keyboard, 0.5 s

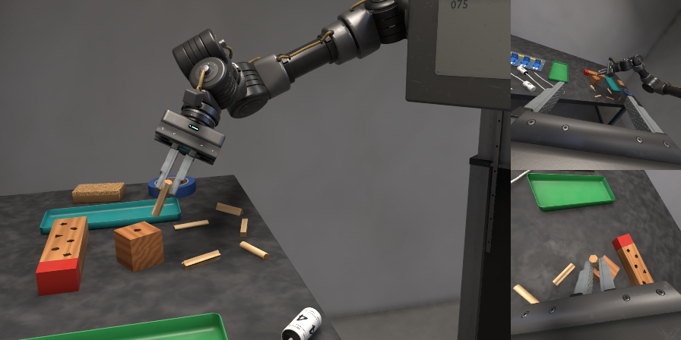R -156 280 898, -38 74 -56, -90 -44 3, 12. L 372 114 747, -98 14 14, 11 -19 98, 110. Camera 418, -1 27 96, 100 3 0

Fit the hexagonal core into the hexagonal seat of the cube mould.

R> a31 w7 k15 e33 l14 x12
